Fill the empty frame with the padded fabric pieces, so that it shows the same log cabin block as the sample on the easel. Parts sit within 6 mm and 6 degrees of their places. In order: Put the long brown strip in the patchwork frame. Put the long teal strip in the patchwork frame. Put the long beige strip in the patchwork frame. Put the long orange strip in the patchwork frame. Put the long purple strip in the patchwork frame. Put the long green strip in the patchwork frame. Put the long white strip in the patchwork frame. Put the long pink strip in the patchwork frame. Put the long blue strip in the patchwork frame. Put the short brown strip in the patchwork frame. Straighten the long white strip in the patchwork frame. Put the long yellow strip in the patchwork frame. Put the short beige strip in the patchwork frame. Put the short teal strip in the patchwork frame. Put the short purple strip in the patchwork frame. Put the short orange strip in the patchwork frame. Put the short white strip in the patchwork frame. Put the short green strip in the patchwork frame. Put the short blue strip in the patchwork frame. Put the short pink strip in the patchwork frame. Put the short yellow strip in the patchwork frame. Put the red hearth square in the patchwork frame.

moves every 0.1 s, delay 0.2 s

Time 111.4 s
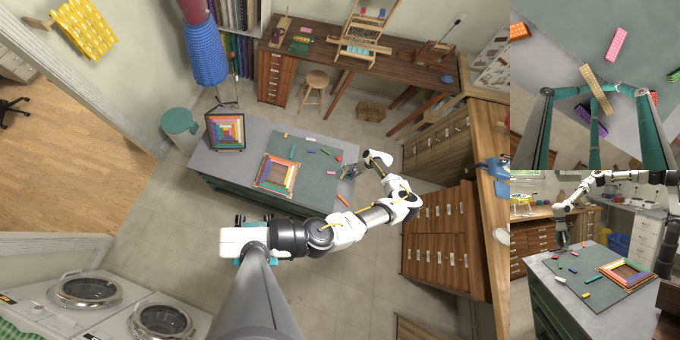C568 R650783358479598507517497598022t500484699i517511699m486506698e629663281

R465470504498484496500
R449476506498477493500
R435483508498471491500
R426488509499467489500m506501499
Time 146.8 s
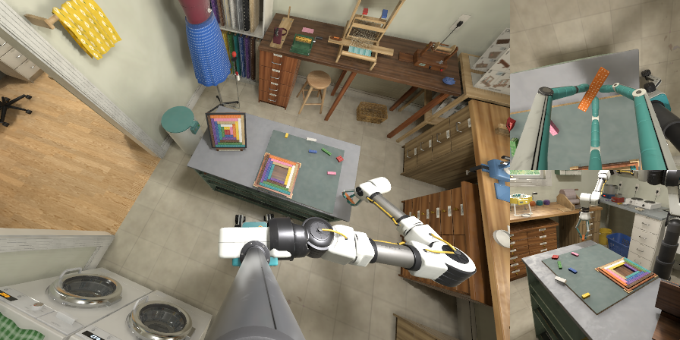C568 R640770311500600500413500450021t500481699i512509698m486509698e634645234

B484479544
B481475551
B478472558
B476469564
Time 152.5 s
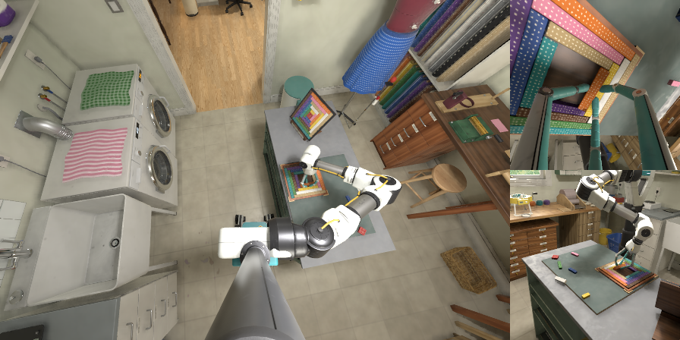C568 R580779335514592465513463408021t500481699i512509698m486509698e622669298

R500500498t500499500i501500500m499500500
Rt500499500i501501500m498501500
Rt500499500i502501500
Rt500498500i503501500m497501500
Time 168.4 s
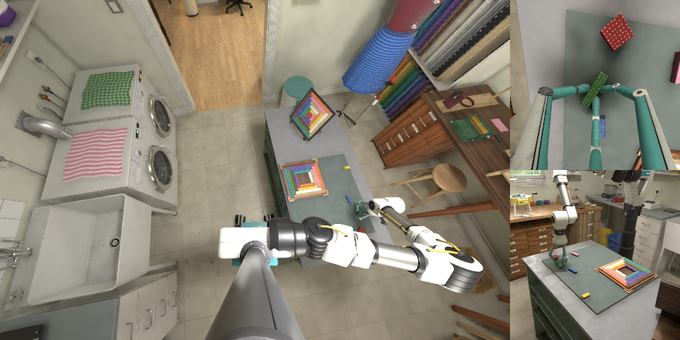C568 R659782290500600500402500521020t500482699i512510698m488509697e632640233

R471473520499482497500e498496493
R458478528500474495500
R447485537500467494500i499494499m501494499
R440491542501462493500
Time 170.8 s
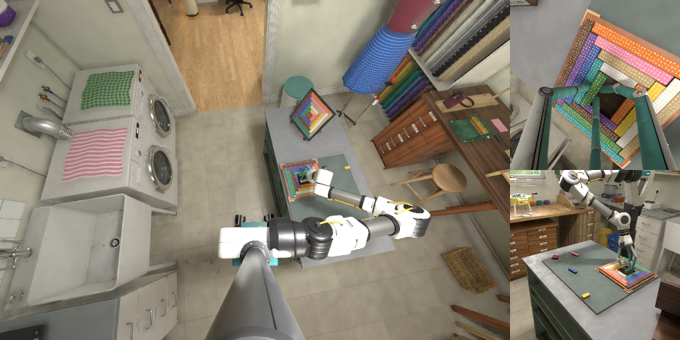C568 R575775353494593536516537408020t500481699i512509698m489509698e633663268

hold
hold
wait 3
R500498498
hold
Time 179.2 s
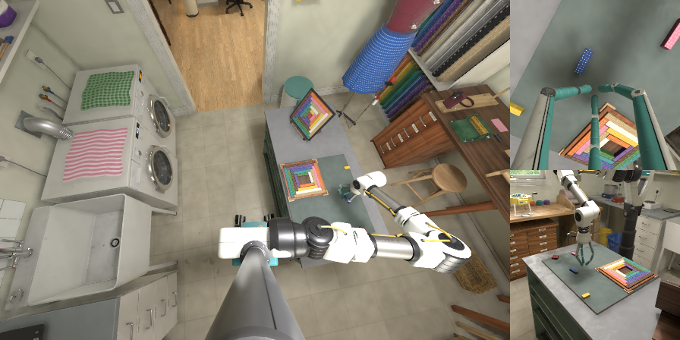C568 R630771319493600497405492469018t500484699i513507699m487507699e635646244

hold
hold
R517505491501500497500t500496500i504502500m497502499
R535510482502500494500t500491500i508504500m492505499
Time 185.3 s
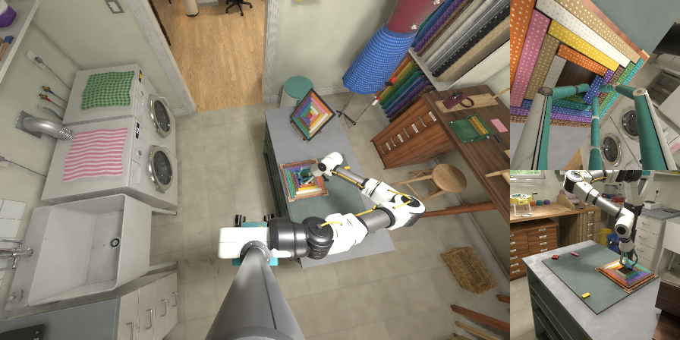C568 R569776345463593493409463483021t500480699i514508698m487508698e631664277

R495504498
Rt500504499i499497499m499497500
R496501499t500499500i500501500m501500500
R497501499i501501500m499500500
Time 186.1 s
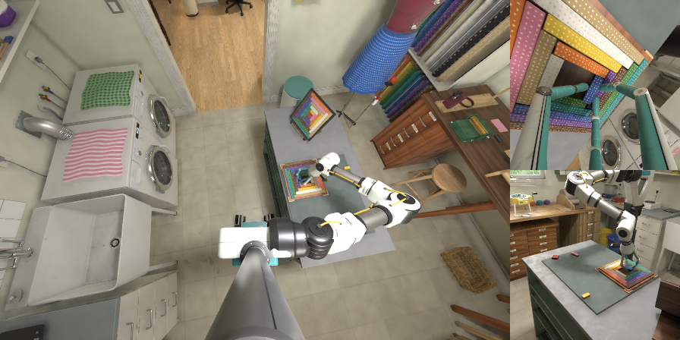C568 R567780344464593491409463483025t500478700i515509698m487510698e630666280

Rt500497500m494502501
Rt500499500i503502501m495502501
Rt500501500i502501500m496501500
Rm498501500
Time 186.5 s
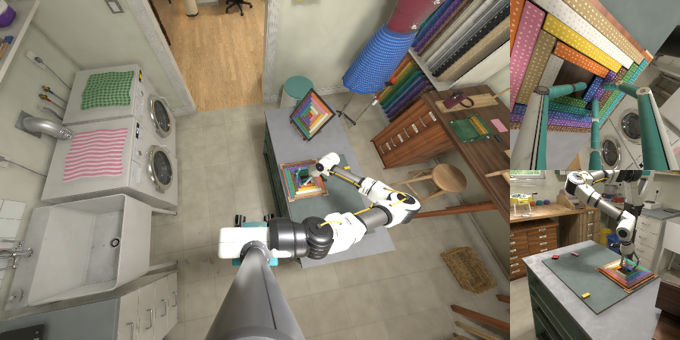C568 R567780344464593491409463483035t500474700i520512699m482512699e630666280

hold
hold
R499492499
R499487498
R503484494500502499500
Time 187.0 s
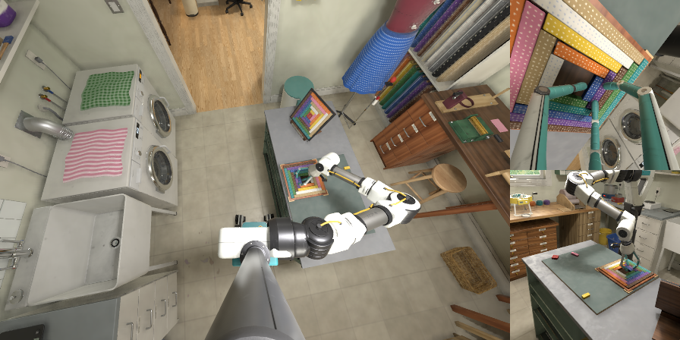C568 R567780344464593491409463483038t500475700i522513699m478513699e630666280

R508485486500504498500
R517488473501507496500
R525491461501511495500
R532494450501514494500
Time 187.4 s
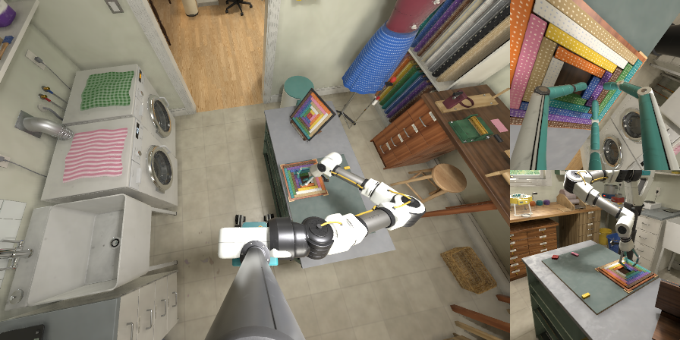C568 R569775342465593492408464485038t500475700i522513699m478513699e631664277

R536495444501516493500
R539496440500517492500
R539497439500517492500e501467440
R540498439500517492500e497467441
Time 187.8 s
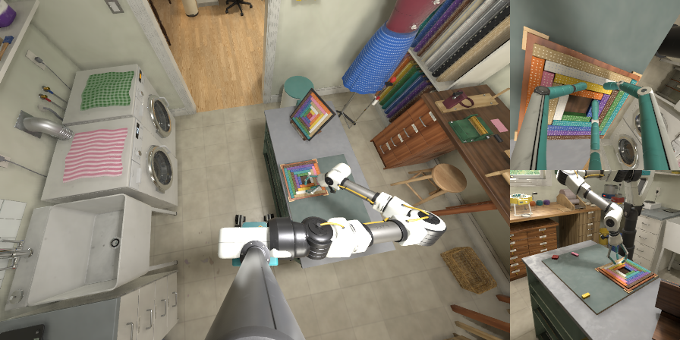C568 R579774330470595498405470497038t500475700i522513699m478513699e635655261

R539498439500517492500e493469444
R540498439499518492500
R540498439498518492500
R540498439498518492500
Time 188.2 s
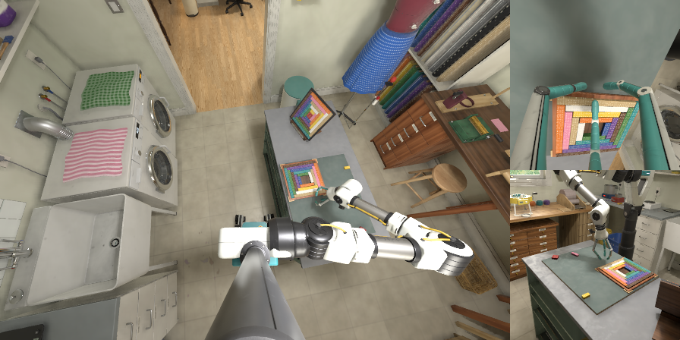C568 R595773309480598503404480518038t500475700i522513699m478513699e634644242

R540499440497517491500e485473459
R540499440497517492500e484476462
R539500442497517492500e484480466
R537502445497516493500e485484471
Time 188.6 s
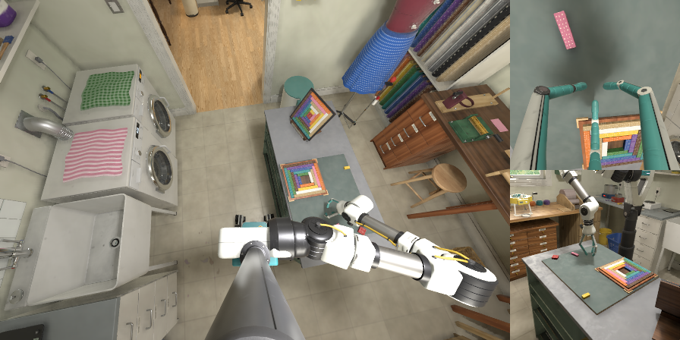C568 R607773291489599504407488536038t500475700i522513699m478513699e630633228

R533505452497514494500
R525507463497511495500
R517508474498508496500
R509506486
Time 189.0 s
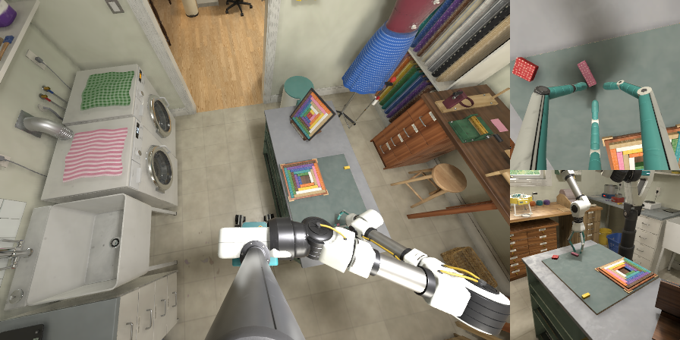C568 R622774272498600502416497554038t500475700i522513699m478513699e625627217

R504503493499502499500
hold
hold
hold
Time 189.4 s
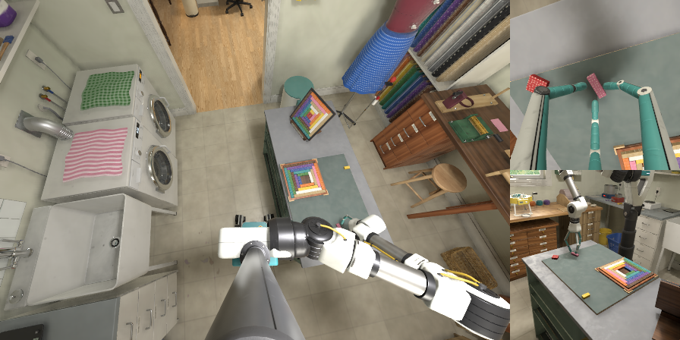C568 R626776267500600501419500558038t500475700i522513699m478513699e624627215

hold
hold
R498499501
hold
hold
R499500501
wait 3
R498507501
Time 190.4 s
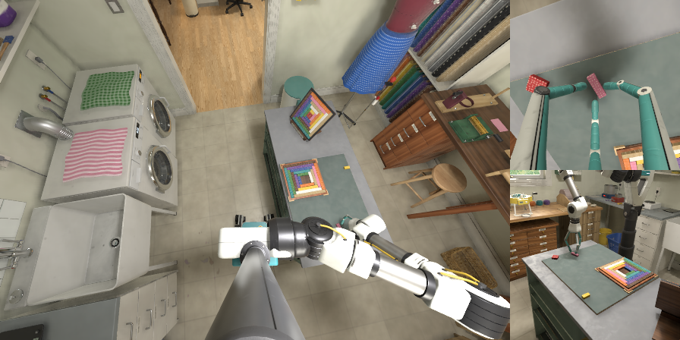C568 R626776267500600500419500558038t500475700i522513699m478513699e624627215

R499514501
R499517501
R500514501t500503500i498499500m502499500
R499508500t500505500i496497500m504498500
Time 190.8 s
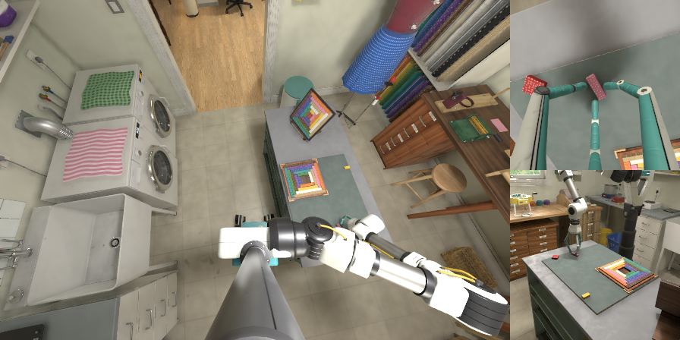C568 R626779267500600500419500558038t500475700i522513699m478513699e625629216

Rt500505500
Rt500505500i496498500m503498500
Rt500504500i496498500m503498500
Rt500501500i501500500m504498500
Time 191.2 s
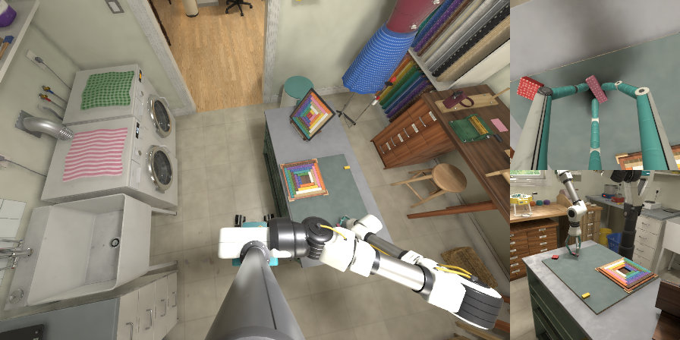C568 R626782267500600500419500558030t500479700i519511699m481511699e626631218

Rt500503499i496497499m503498499
Rt500508497i490494496m507496497
hold
R498493500i489494496m506498498
R498485501500501499500t500505499i492493497m505501499e496493494
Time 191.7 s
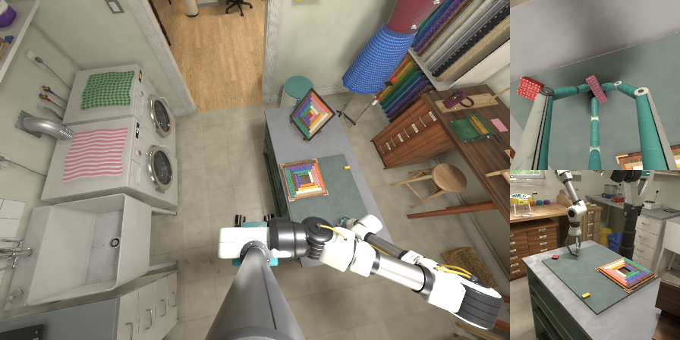C568 R626782267500600500419500558024t500483699i518510699m485508699e626631218

R494477506500505499500i492492497e494491491
R489473513500510498500m505502499e494494489
R481474527501518496500e498506493
R473479540501527494500e505520500
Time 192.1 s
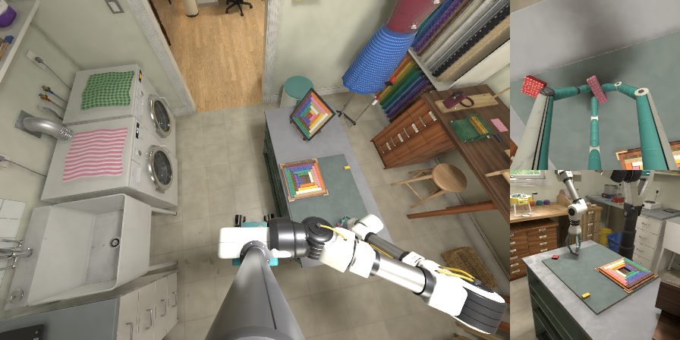C568 R625779268501600500420500559021t500485699i517511699m486507698e625629216

R465486552501535493500e514535516
R460491560501541492500t500503499i491492497m504502500e521546538
R458495565500543491500
R458497568499545490500
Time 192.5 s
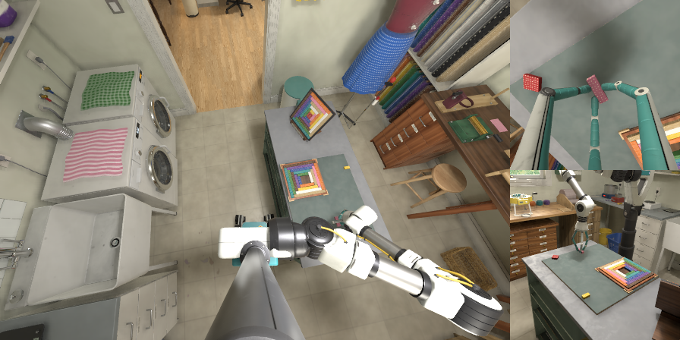C568 R618772279506600500438503578021t500486698i518510699m487507697e626634215

R458498569498545490500t500504499i489495497m504498499
R458498569497546490500
R458498568495546491500
R458498568494546492500i491493497m505500499
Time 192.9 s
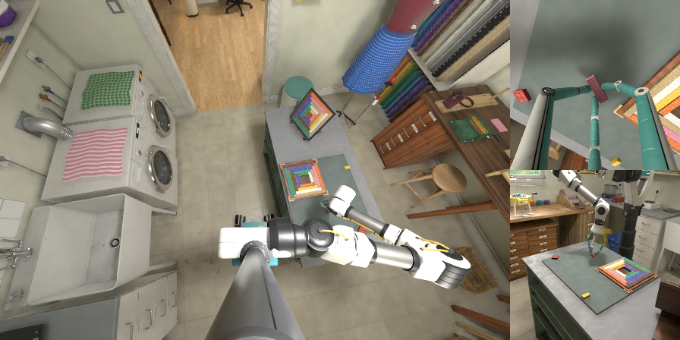C568 R606771300515599494483508598021t500486698i519510699m487507698e634649238

R458499568493545493500e481515605
R458501567493544494500e474509597
R462502563493541495500e470508584
R466504555494537496500e471508566
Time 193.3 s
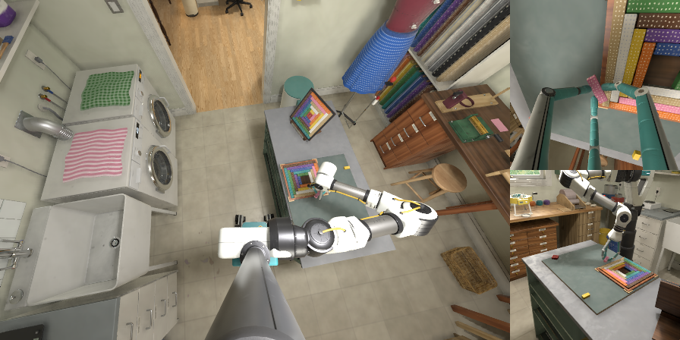C568 R593771320517596479535514593020t500486698i518511699m487506698e633658274

R474507541495529498500e476507547
R482508527497520499500
R490506515498511500500i491492497m506501499
R495503507500505500500
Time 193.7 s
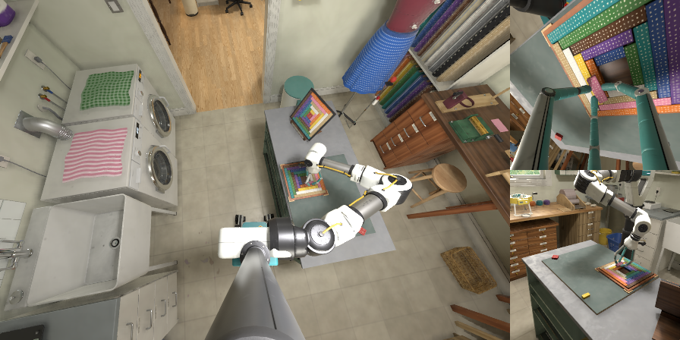C568 R583772336511593466568517571020t500486698i518511699m487506698e623661298

hold
hold
Ri489495497m503498499
hold
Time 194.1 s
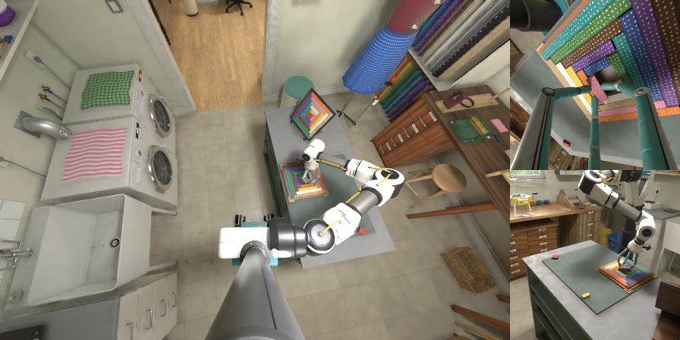C568 R579775341507593463577519561020t500486698i519510700m488506698e621662303

hold
R499498498m505500498
R499498497
Ri491493497m505501499
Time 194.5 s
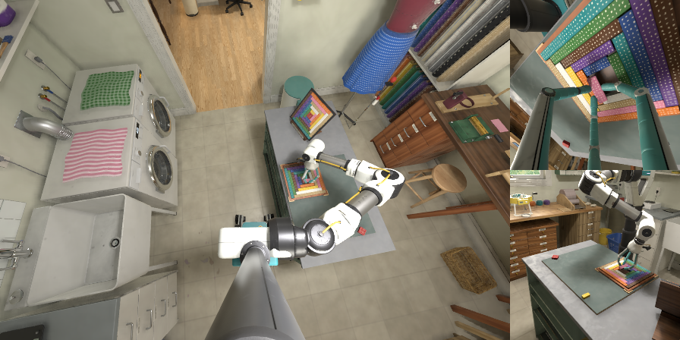C568 R579775342507593463577518561020t500486698i518511700m487505698e621662303

hold
hold
hold
R500504498500498502500
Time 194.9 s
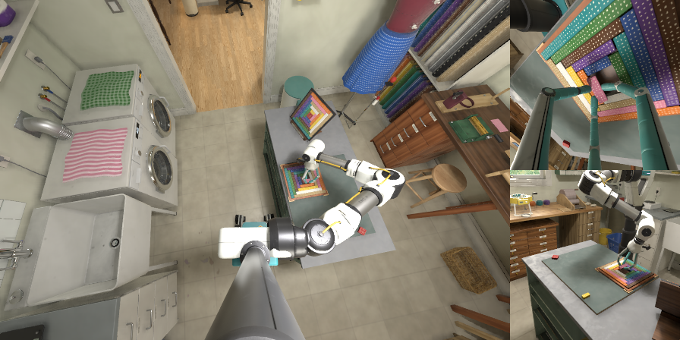C568 R579775341507593463577518561020t500486698i518510700m487506698e621662302

R501509497499496503500
R502511496499496503500
R501510495
R500507495i491492497m506501499
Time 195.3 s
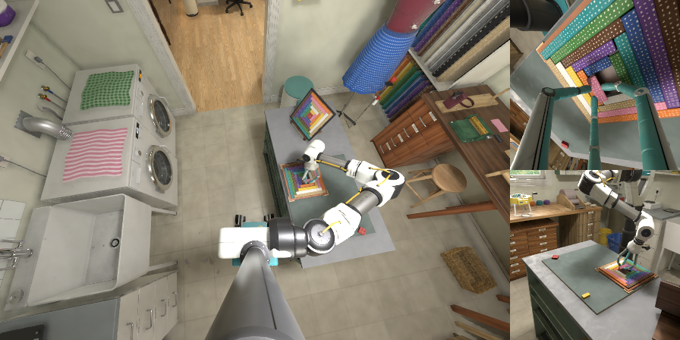C568 R580776341506593463576520562020t500486698i518510700m487506698e621662302

R499504495t500503499i494494498m504501499
Rt500501500i498498500m501500500
Rt500499500i500501500m499500500
R499500498t500498500m498500500
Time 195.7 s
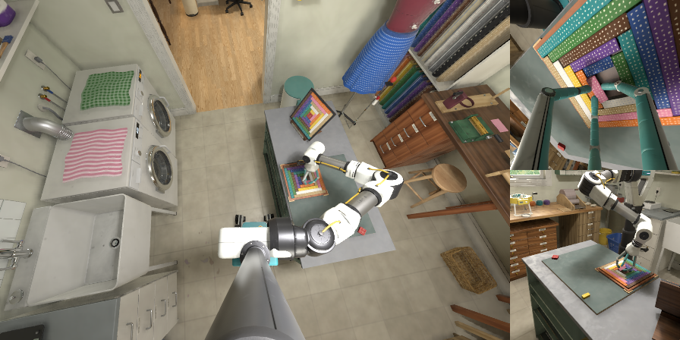C568 R580779340505593463574522564020t500486698i519510700m488506698e621664302

Rt500498500i501501499m498501500
Rt500497500i501501499m497502500
Rt500493500i504503499m494504500
Rt500493501m492506501
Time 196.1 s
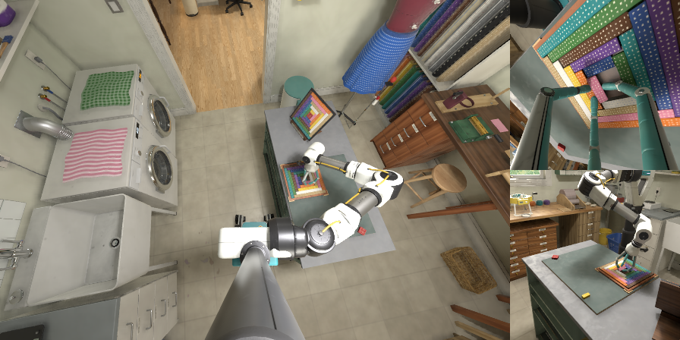C568 R580779339505593463574521564023t500484698i520511700m486506698e621664302

Rt500495501i501501500m495504501
Rt500497501i499499501
Ri498499500
Rt500499500i499499500
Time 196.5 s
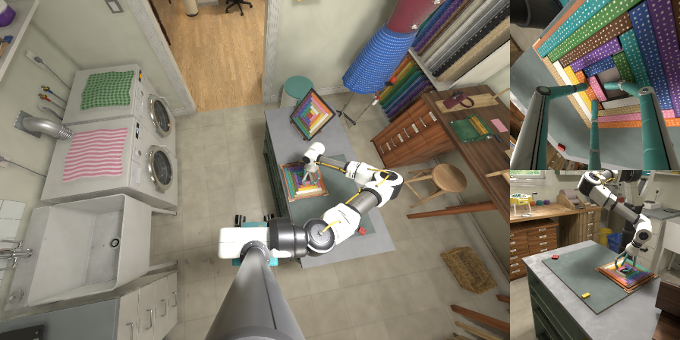C568 R580779339505593463574521564037t500477699i524514699m479511699e621664302

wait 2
R499492499
R500486500
R507483502501500500500
R516485505503501500500
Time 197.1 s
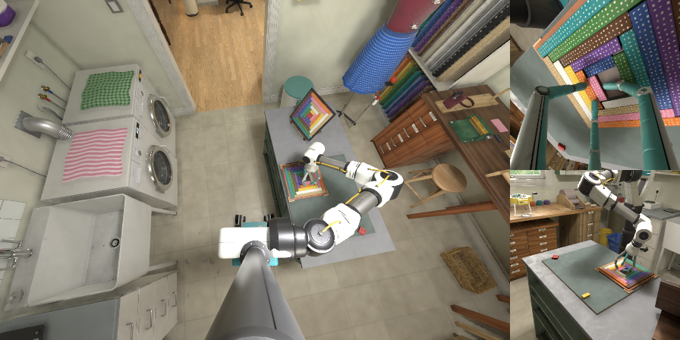C568 R580779339505593463574521564038t500475700i522513699m478512699e621664302

R531488509505501501500
R546491514507501501500
R560493518509501501500
R569495522510501501500
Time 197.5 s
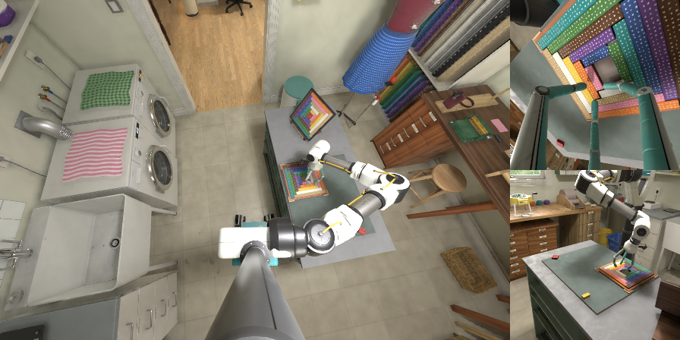C568 R586774342505594466574520564038t500475700i522513699m478512699e624661298

R574496523511501501500e511493477
R576497524511501501500
R576497524511501500500
R576497524511502500500
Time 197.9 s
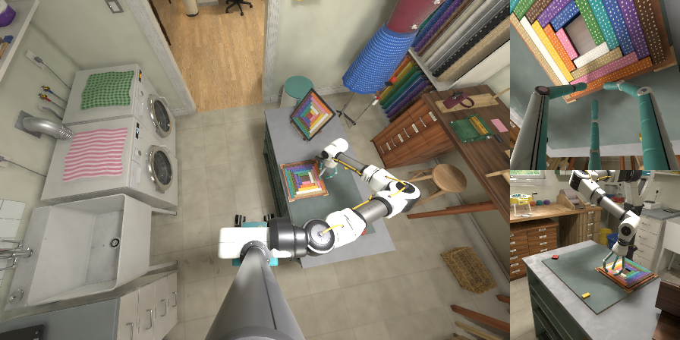C568 R608773350502597476575514565038t500475700i522513699m478512699e628659289

R576498523512502500500
R575499523512501500500
R570501521511501500500e497504508
R562504519510501500500e494504514
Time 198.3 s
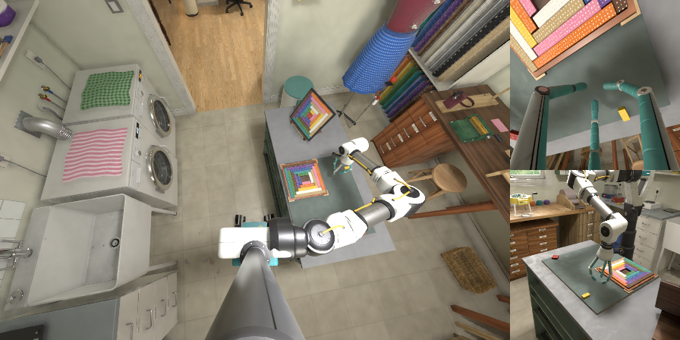C568 R633773359501599488576507565038t500475700i522513699m478512699e629658285

R547506515508501500500e493506516
R532506510
R517504505503500499500
hold
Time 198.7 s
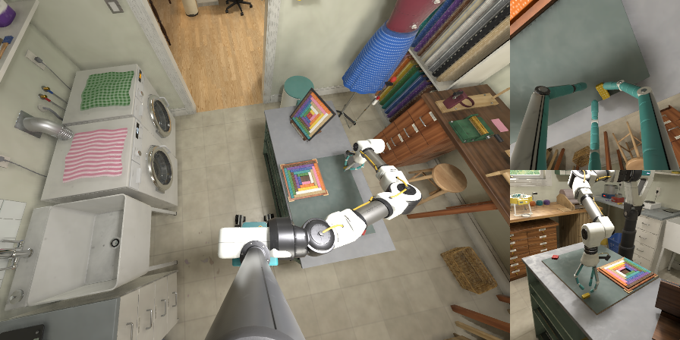C568 R651775366499600497577502564038t500475700i522513699m478512699e628660288

hold
hold
hold
hold
hold
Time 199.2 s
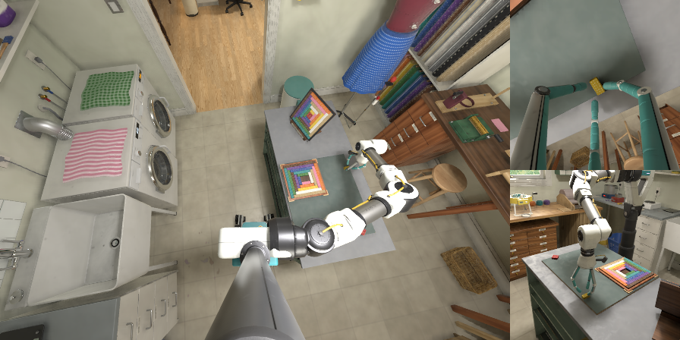C568 R656776368500600500577500564038t500475700i522513699m478512699e627661290

hold
R497498499
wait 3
R498506498
R497513498
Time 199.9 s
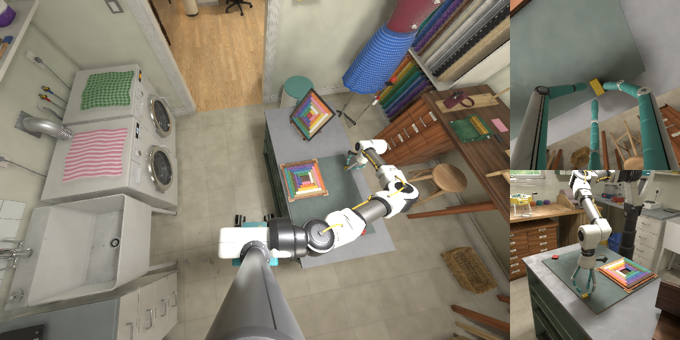C568 R655777368500600500577500564038t500475700i522513699m478512699e627661289

R497516498
R498513498t500503500i498499500m502499500
R499507498t500505500i496498500m504498500
Rt500505500i496498500
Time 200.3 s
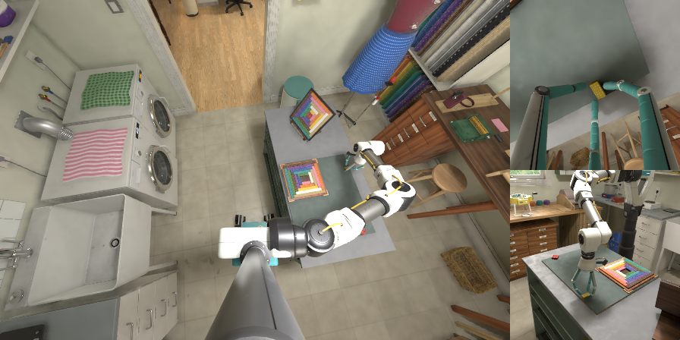C568 R655780368500600499577500564038t500475700i522513699m478512699e626662291

Rt500505500i496498500m504498500
Rt500504500i496497500m504498500
Rt500501500i499499500m501500500
Rt500504498i494496497m505498498
